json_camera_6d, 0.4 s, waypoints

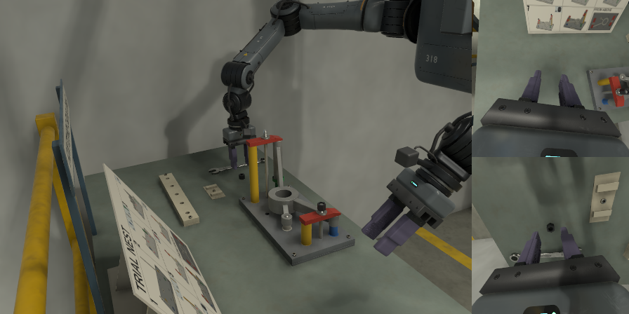R 17 20 1276, 6 92 40, -90 22 -37, 41. L 241 138 666, -62 75 23, -13 -39 91, 37. Camera 587, -6 -91 -40
{"right": {"position": [0.017, 0.020, 1.276], "rotation": [0.431, 0.335, -0.838, -0.900, 0.224, -0.374], "gripper": 0.041}, "left": {"position": [0.241, 0.138, 0.666], "rotation": [-0.777, -0.532, -0.336, -0.131, -0.386, 0.913], "gripper": 0.037}}

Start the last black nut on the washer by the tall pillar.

{"right": {"position": [0.019, 0.057, 1.292], "rotation": [0.432, 0.335, -0.838, -0.900, 0.225, -0.373], "gripper": 0.041}, "left": {"position": [0.241, 0.138, 0.666], "rotation": [-0.777, -0.532, -0.336, -0.131, -0.386, 0.913], "gripper": 0.036}}
